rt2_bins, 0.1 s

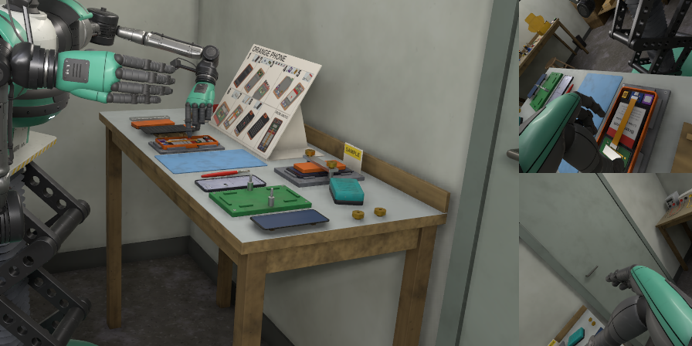R 394 -346 1167, 54 82 -20, 84 -54 9, 96, tips 15 -12 123, 21 106 124, 4 106 125, -13 107 122, -28 104 102. L 363 436 872, 0 0 -100, 11 99 0, 47, tips 15 -4 124, 15 -89 124, 7 -43 74, -10 -40 66, -21 -39 59. Camera 645 -1410 1354, -4 95 -31, 100 7 7

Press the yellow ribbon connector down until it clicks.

0 128 128 128 128 128 128 0 128 128 128 128 128 128 128 128 128 128 128 128 128 128 128 126 127 128 128 128 113 129 128 128 128 128 128 128 128 128 128 128 128 128 128 128 128
